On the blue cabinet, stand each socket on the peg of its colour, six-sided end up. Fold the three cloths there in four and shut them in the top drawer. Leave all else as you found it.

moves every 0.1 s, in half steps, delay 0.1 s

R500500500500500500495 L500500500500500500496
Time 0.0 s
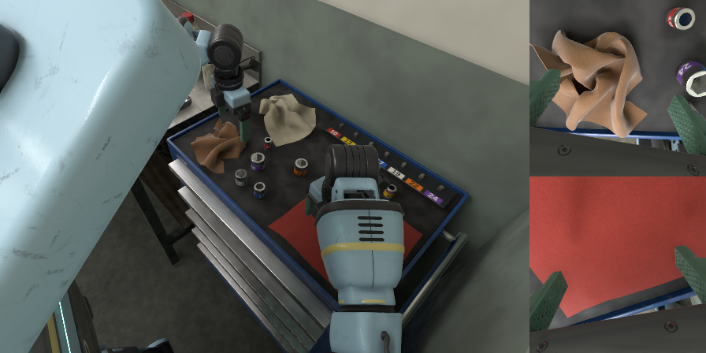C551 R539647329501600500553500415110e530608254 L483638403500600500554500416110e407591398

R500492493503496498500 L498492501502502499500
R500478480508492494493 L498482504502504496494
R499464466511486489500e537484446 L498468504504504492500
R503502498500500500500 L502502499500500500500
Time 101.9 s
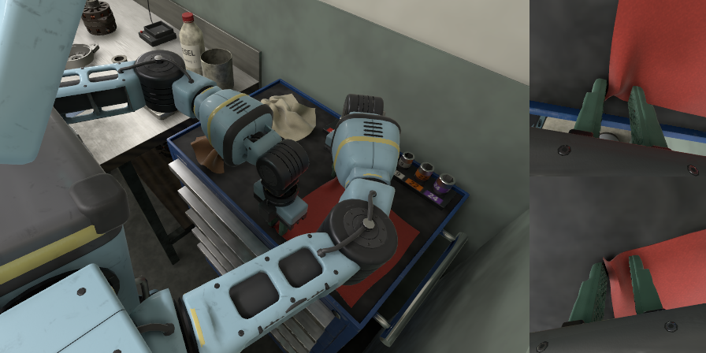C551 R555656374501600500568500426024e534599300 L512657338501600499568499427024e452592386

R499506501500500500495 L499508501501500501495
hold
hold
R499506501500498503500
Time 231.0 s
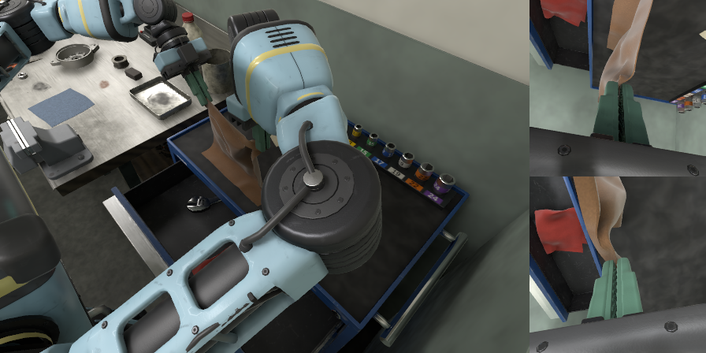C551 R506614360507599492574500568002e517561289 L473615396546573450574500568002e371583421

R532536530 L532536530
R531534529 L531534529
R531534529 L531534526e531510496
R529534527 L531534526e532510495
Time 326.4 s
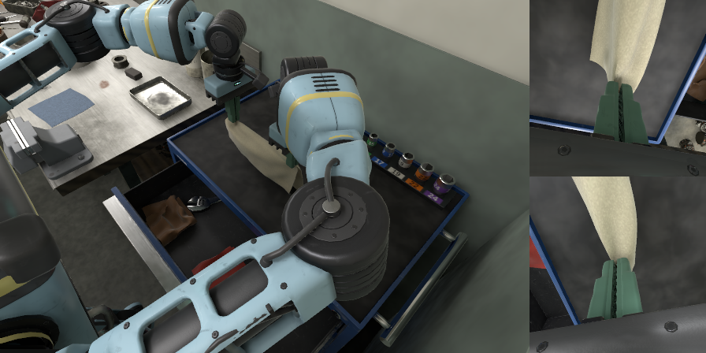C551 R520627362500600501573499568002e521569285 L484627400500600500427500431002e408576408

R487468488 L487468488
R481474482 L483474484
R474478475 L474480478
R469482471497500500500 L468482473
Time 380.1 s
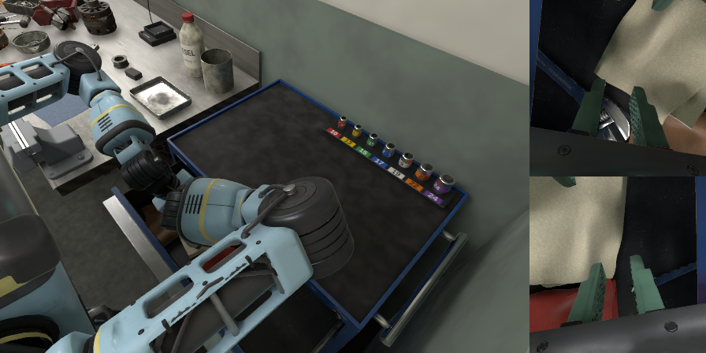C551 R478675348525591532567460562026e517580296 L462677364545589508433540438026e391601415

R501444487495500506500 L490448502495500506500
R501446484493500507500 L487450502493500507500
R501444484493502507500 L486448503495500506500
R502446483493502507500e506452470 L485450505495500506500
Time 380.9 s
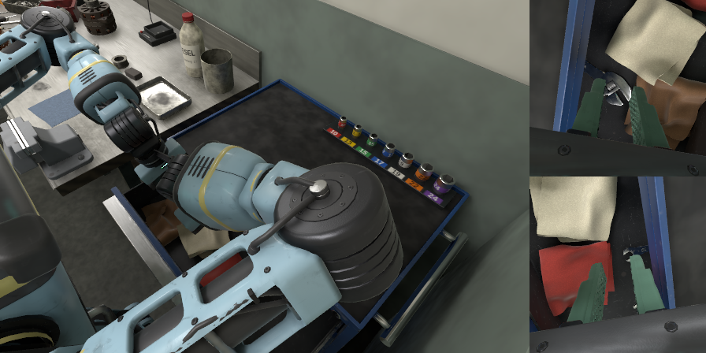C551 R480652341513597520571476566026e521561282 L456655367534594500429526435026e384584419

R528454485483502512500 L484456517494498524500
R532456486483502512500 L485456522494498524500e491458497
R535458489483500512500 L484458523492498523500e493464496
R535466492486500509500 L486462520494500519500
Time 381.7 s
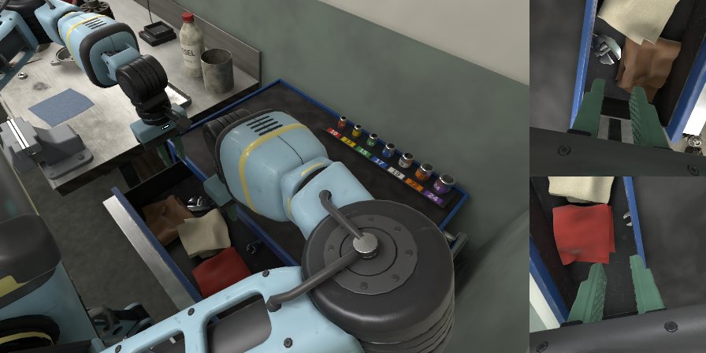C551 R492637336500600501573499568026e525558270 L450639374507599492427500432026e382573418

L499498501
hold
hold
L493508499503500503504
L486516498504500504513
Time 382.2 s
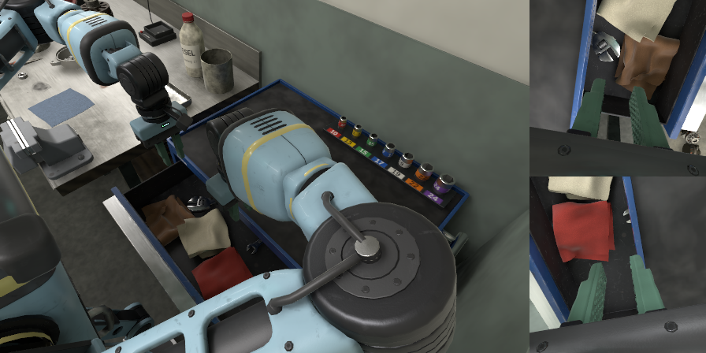C551 R493637336500600501573499568026e525558270 L450639374507599492427500432026e382573418

L479524494506500505500
L470532491507500507514
L464544488509500508500
L464552491510500510509
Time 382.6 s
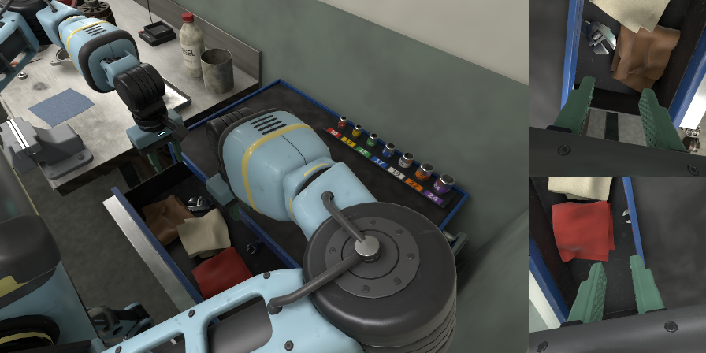C551 R493637336500600501573499568026e525558270 L444646373502600498426500432053e383575418

L471558492510500510500e523516496
L479560494509500508504e527518495
L484562496507500507500
R500500500 L489566498506500505504
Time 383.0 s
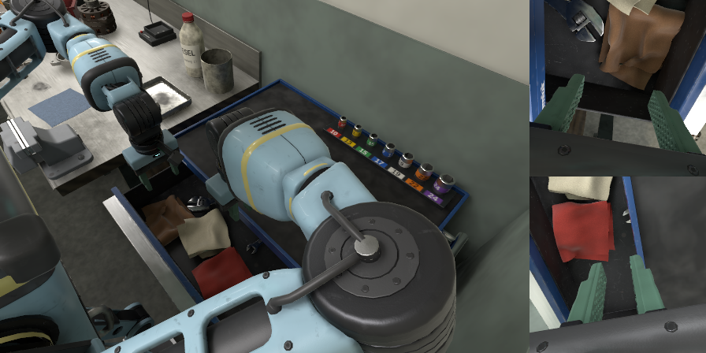C551 R493637336500600501573499568026e525558270 L439657371496600504427500432066e387578418

L491566497507500504500
L491564497504500504503
L494558500504500504500
L497550500
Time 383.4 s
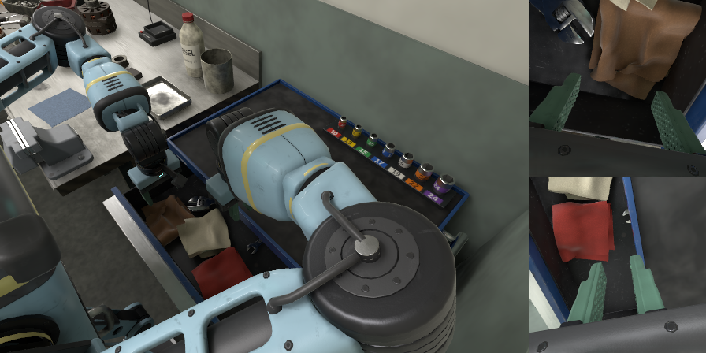C551 R493637336500600501573499568026e525558270 L436673371491599509427500432073e393588416

L497538500503500503500
L500524500
L500512500
hold
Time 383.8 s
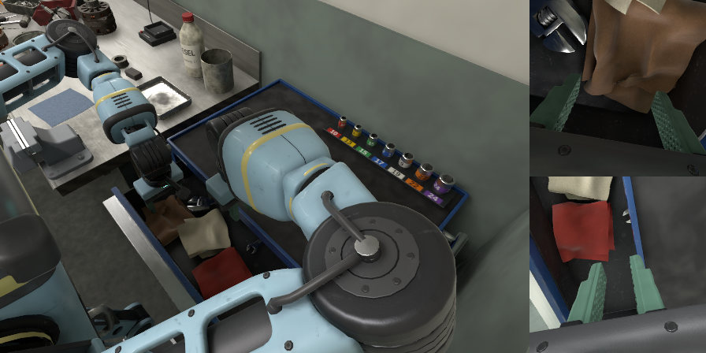C551 R493637336500600501573499568026e525558270 L436680371490599511427500432073e395592415

hold
hold
L500506500e507496498
L500514500e507502498
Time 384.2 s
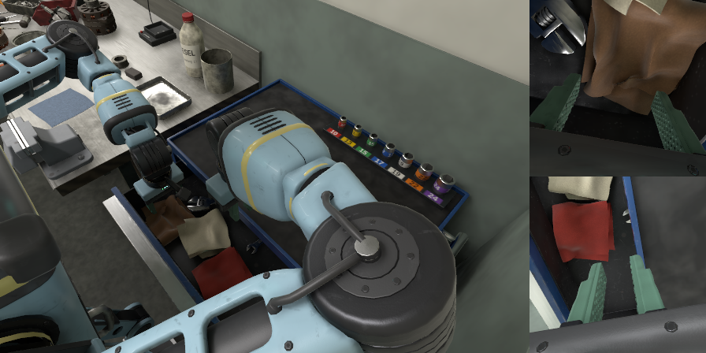C551 R493637336500600501573499568026e525558270 L436681371490599511427500432073e395592415

L500522500
L497526500
L497528500
L499528499
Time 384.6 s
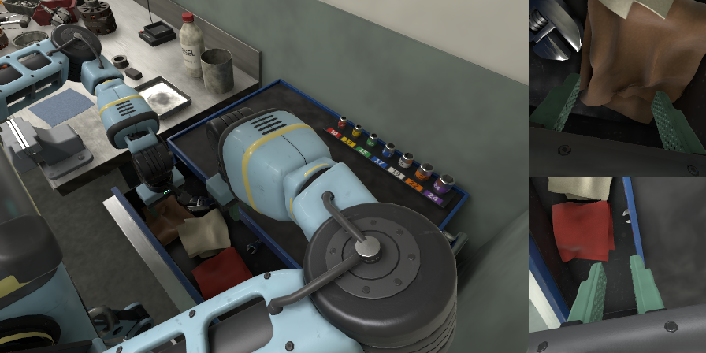C551 R493637336500600501573499568026e525558270 L435687371490599511427500432073e396595415

L501524499
L501520499
L500514500
L499510501
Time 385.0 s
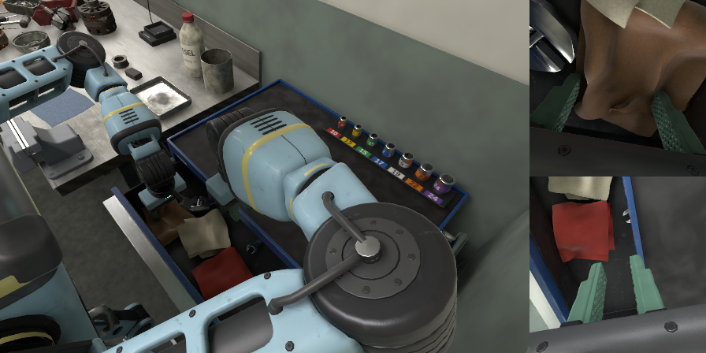C551 R493637336500600501573499568026e525558270 L436691370490599511426500432073e397598414

L500506500
hold
hold
L499504501
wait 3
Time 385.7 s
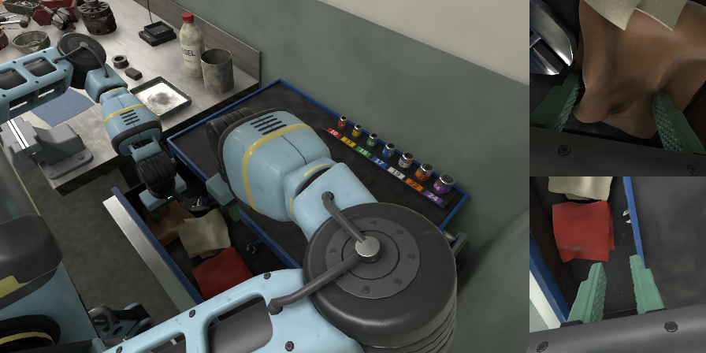C551 R493637336500600501573499568026e525558270 L436691370489599510426499432073e397598414

hold
L496504504
L493504507
L492504509
L490504510
L490504510
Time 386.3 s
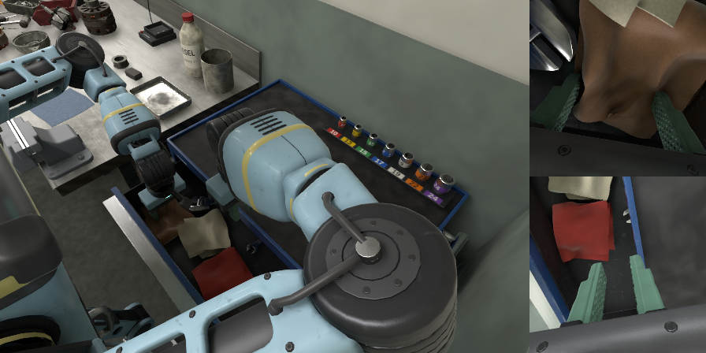C551 R493637336500600501573499568026e525558270 L435691372490599510427499432073e395598415

L493504507
L495504506
hold
hold
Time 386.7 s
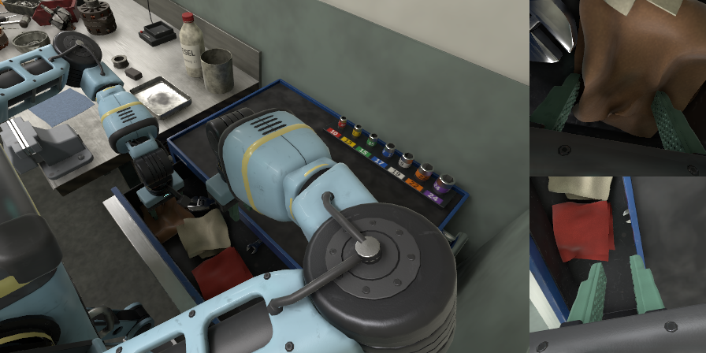C551 R493637336500600501573499568026e525558270 L433691373489599510427499432073e393598415

hold
L497504503
L496504504
L495504506
L493504507
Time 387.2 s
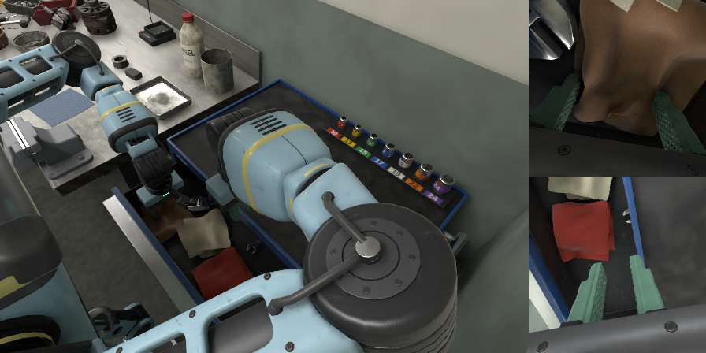C551 R493637336500600501573499568026e525558270 L433691373489599510427499432073e393598416

L492504509
L492504512
L491504513
L490504510
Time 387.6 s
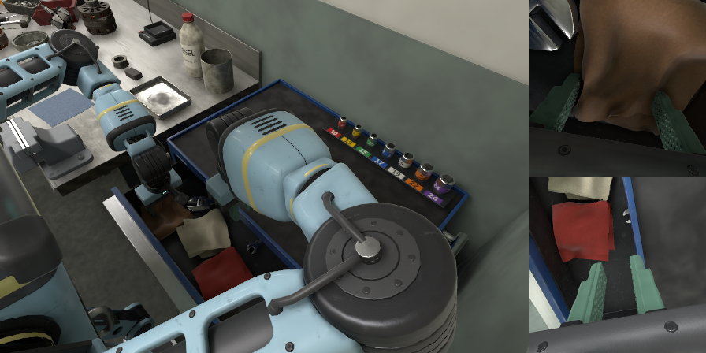C551 R493637336500600501573499568026e525558270 L432691375489599510427499432073e391598416

L492504509
L493504510
L495504509
hold
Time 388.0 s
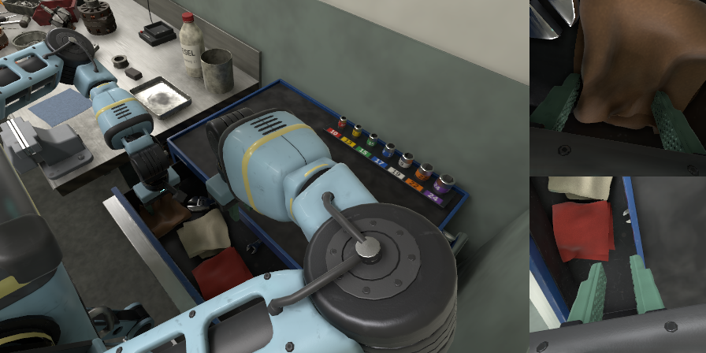C551 R493637336500600501573499568026e525558270 L430691376489599510427499432073e389597417

L497504503
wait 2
L497496503
L499488501
L501478501e503480500
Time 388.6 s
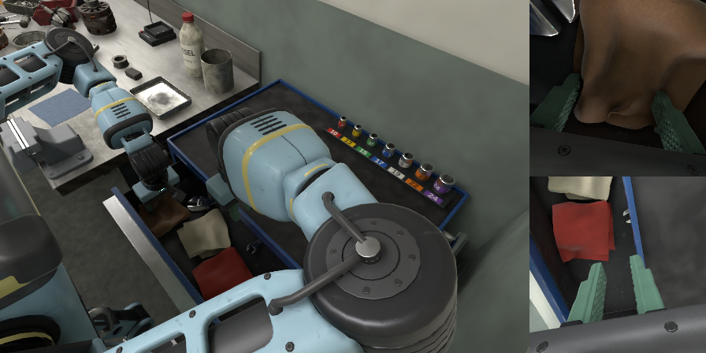C551 R493637336500600501573499568026e525558270 L429691377489599510427499432073e388596417

L501468499
L501460499
R500502500499500501500 L501454499
L500450500
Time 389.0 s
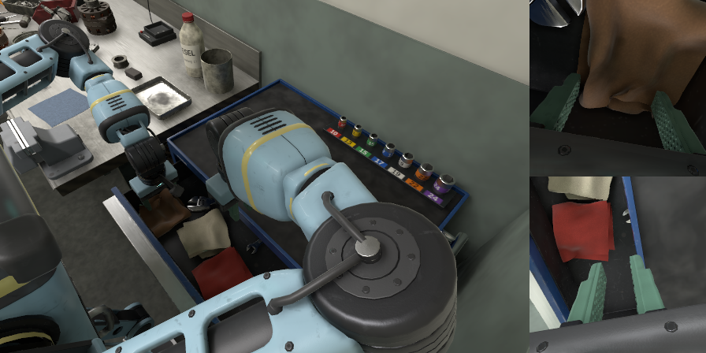C551 R493637336500600501573500568026e525558270 L430683377490599511427500432073e387590418

L500450500
L501450501
L503452500
L501458501
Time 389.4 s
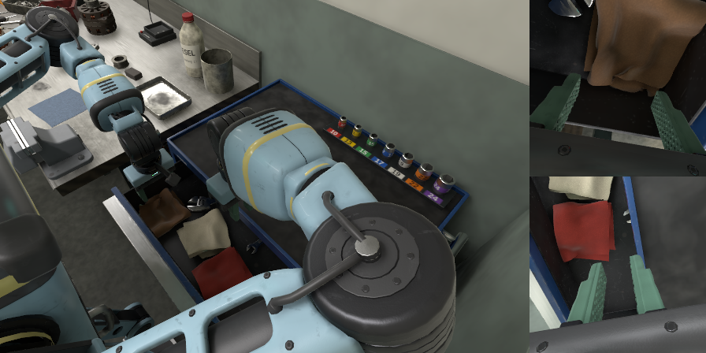C551 R493637336500600500573500568026e525558270 L430672377490599511426500432073e385584419

L501466501
L501476501e499478499
L501482501
hold
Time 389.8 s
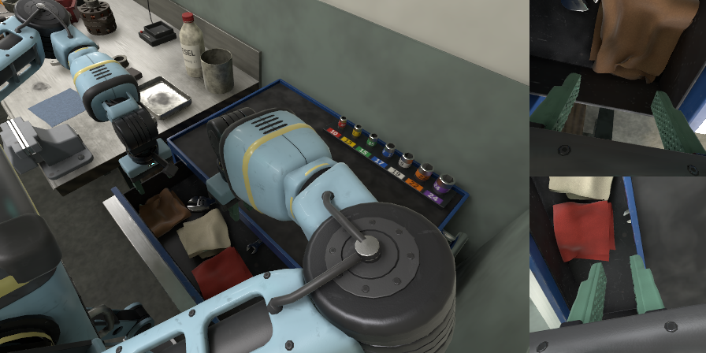C551 R493637336500600500573500568026e525558270 L431665377490599511427500432073e384580419

R500500500
hold
L500500500
R499500499500500500497 L500498500
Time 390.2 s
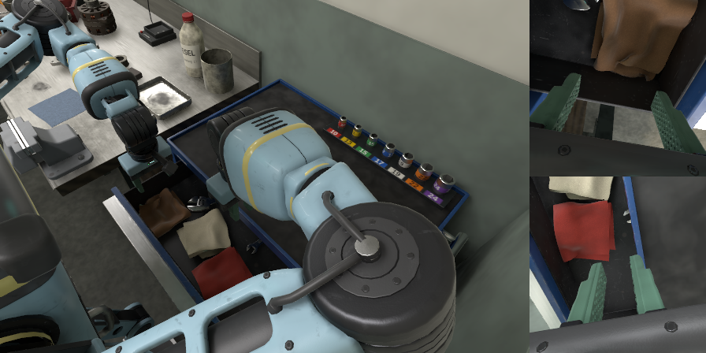C551 R493637336500600500573500568026e525558270 L431664377490599511427500432073e384580419

R490502496499500501497 L501490499
R481506494497500503497 L503480497
R468508487495500506500 L506468497499500499500
R456512480492500509494e495500514 L508458500497500497500
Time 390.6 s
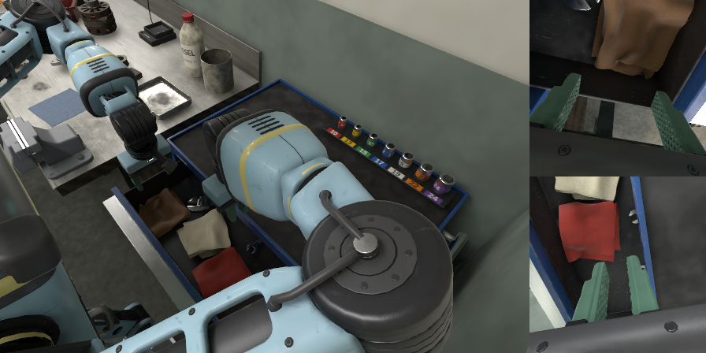C551 R490638335498600499573502568020e525558271 L431661377490599510427500432073e384578419

R444516475490500510500 L511446502497500497500
R435518469489500512495 L513440504497500497500
R432520467488500513500 L516440507496500496500
R431522465486500515492e495514526 L519444509496500496500
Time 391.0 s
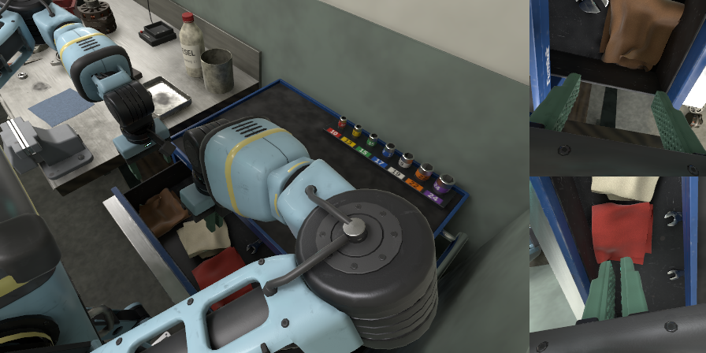C551 R475642328489599490573515567008e524561275 L434647377493599507427500432073e379571418

R432524464486500515500 L517448514496496496500
R435524461488500513500 L519450518497490497500e487474496
R435522458489500512500 L523452525497486497500e491474495
R436522454489500512500 L528456529497484497500
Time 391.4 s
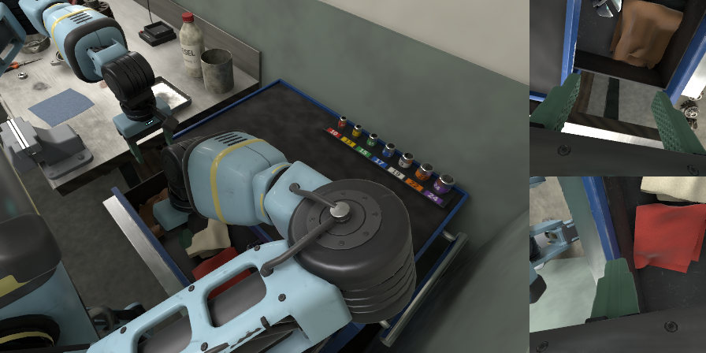C551 R460647320479596481570528565000e522564281 L439636382496600504431500428073e377566418

R435524453490500510500 L529460536497482497500
R436524454492500509500e490516529 L532458541498482496500
R442528457493500507500 L534462546498484496500
R451530462493500507500 L536468550497486497500
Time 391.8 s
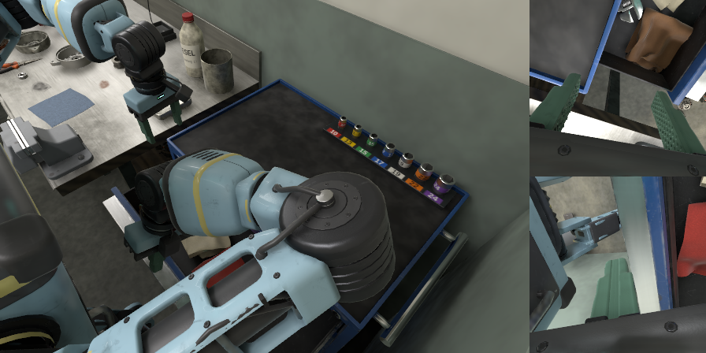C551 R446653309473593475568537563000e520569287 L446627390498600502441500419073e376564417

R467534471495500506500 L534474546497486497500
R480536481 L528482540498488496500
R488532489 L521486530500492497500
R493524493 L513492521500494500500e506492497
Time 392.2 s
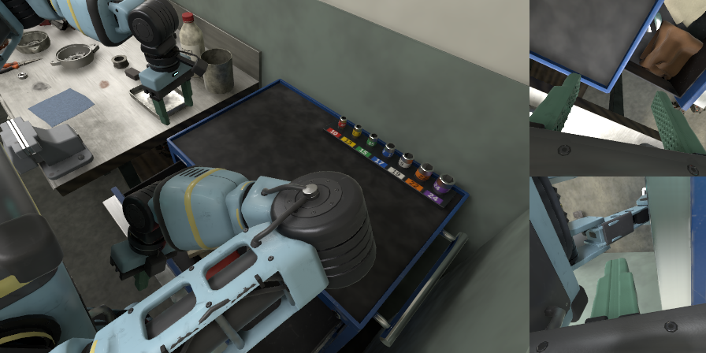C551 R441660305471591472567541562000e519575292 L452622399500600500449500414073e378564417

R497514497 L509496511
hold
hold
hold
R501506501
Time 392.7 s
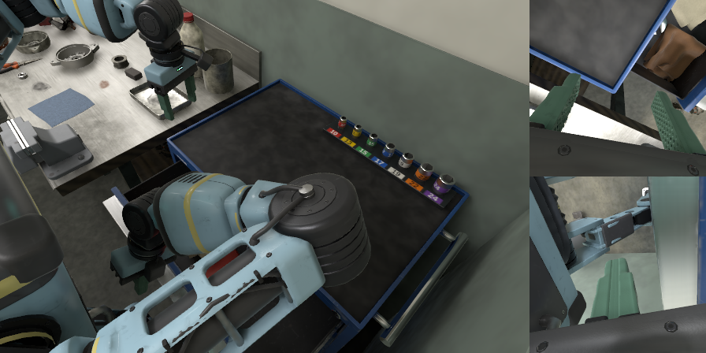C551 R440662304471591472567540562000e519576292 L453622401499600500450500414073e378563417

R501514501
R500522500
R500526500
R501528501e496514507
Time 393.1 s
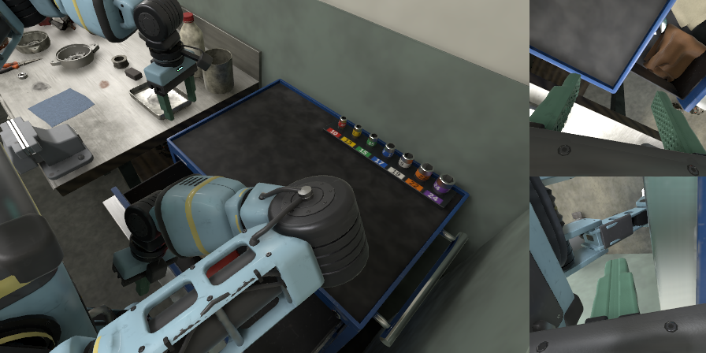C551 R440666305470591472567540562000e519579293 L453622401499600500450500414073e378563417

R501526501e495510506
R504516504501500499500
R509508508503502497500
R513504512503502497500
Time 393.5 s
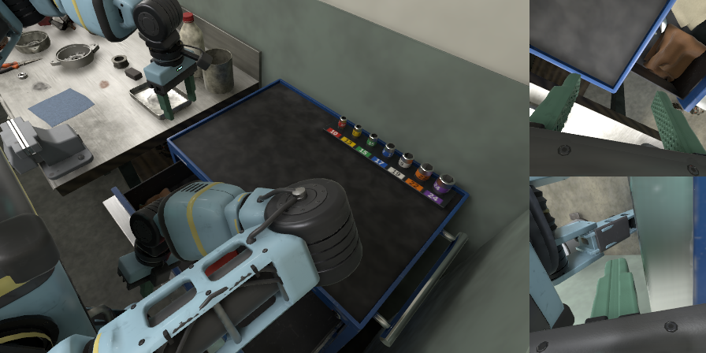C551 R441670305471592473567540562000e518581294 L453622401499600500450500414073e378563416

R519502518504500496500
R525502523507500493500
R532502530511500488500
R538502536511500488500
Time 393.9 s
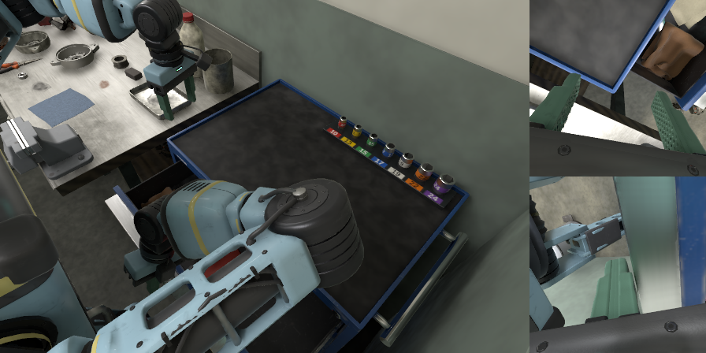C551 R445671309475594477569534564000e518579293 L453622401499600500450500414073e378563416

R542500540512500487500
R544498541512500487500e499474499
R542498540514500485500
R542498540515500484500
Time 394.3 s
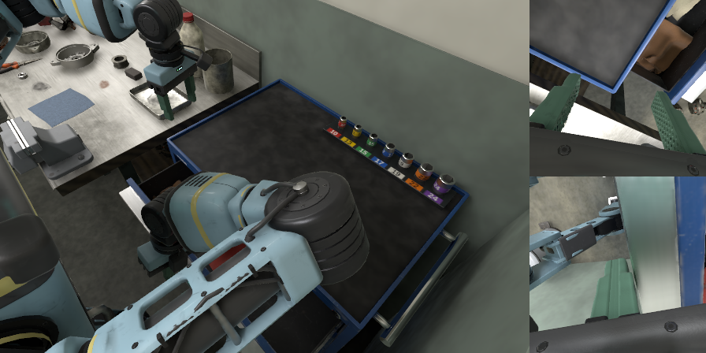C551 R453671316484598485572522566000e518574293 L453622401499600500450500414073e378563417

R542496540516500483500
R542498540516500483500
R542496540516500483500
R541496538518500481500
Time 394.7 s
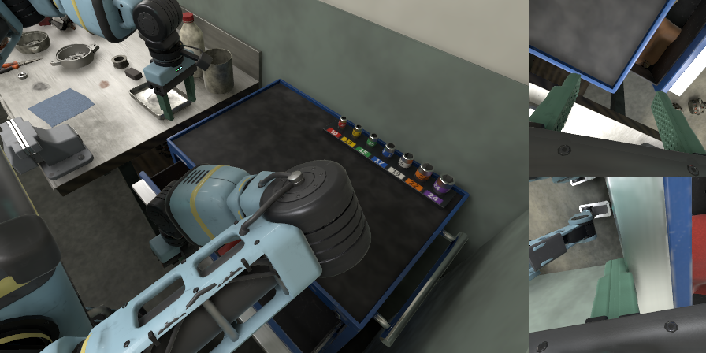C551 R462671324496600496573505568000e517571293 L453622401499600500450500414073e378563416

R541494538518500481500e490478505
R541494538515500484500e490480505
R541494538514500485500
R539496537512500487500
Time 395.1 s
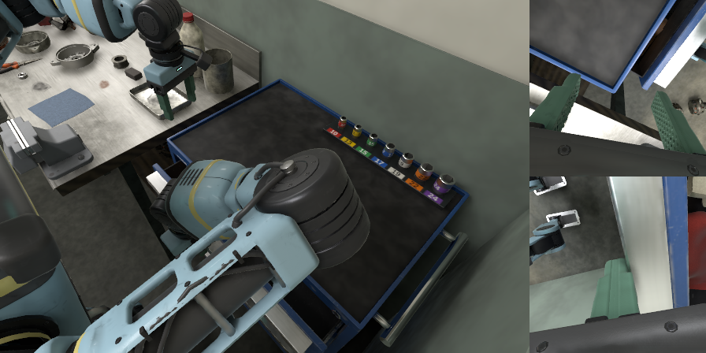C551 R469670331507600507573490567000e516568294 L453622401499600500450500414073e378563416

R536496534511500488500
R534496531510500490500
R528496526507500493500
R522496521505500494500
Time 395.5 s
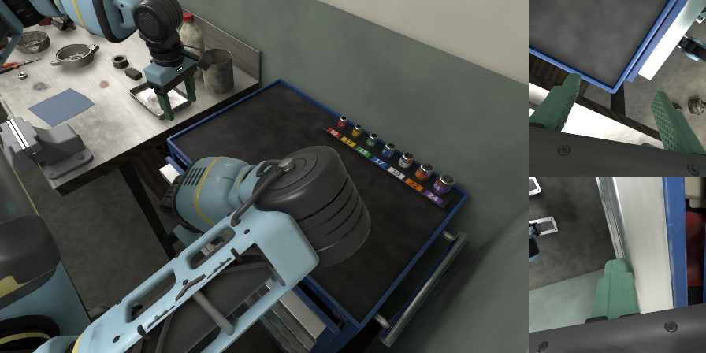C551 R477670338515598515572479566000e516567294 L453622401499600500450500414073e378563416

R515498514504500496500
R507500507
hold
hold
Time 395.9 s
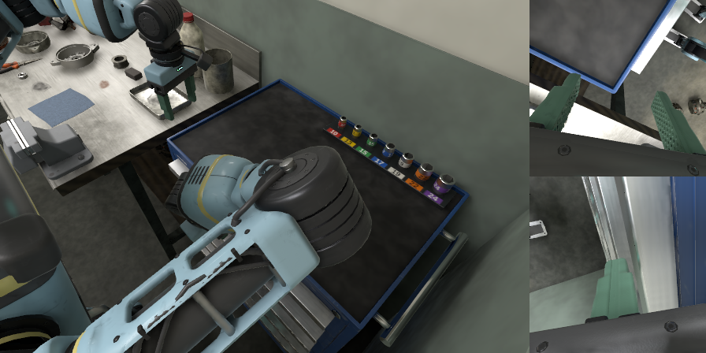C551 R480670341518597517571476566000e516567294 L453622401499600500450500414073e378563416

hold
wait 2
R491498492500500500510 L500500500499500499503
R483496484499500501523 L500500500499500499507
R477492478496500504500
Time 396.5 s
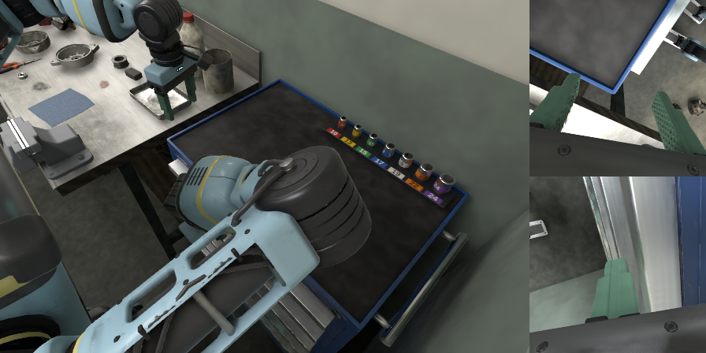C551 R478669339518597517571476566004e516567294 L453622401500600499450499414080e378563417

R474486475493500507531e496486499 L500500500500500500506
R479474475493500507500
R489460473493500507526 L499500501501500501506
R500442470492500509500
